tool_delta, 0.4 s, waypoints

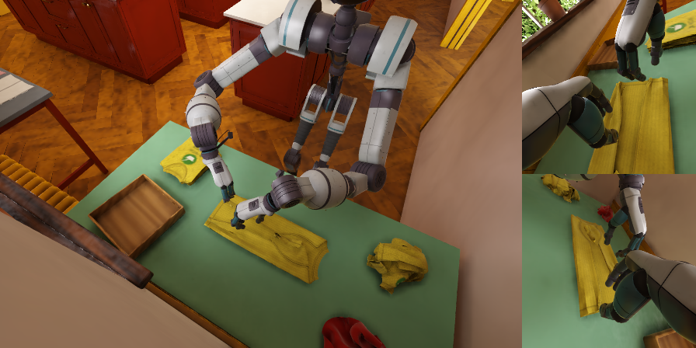R -124 884 538, 0 100 -2, 41 -1 -91, 41, tips 21 27 153, 30 88 155, 6 89 154. L -19 876 397, 1 100 -1, 99 0 14, 41, tips 21 -28 153, 30 -88 154, 6 -89 154. Base. Camera 974, 2 82 58, 100 -2 0

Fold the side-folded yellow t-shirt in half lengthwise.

R518496511500501443500t500500500i500500500m500500500 L529389517501501557501t500500500i500500500m500500500 B500500500
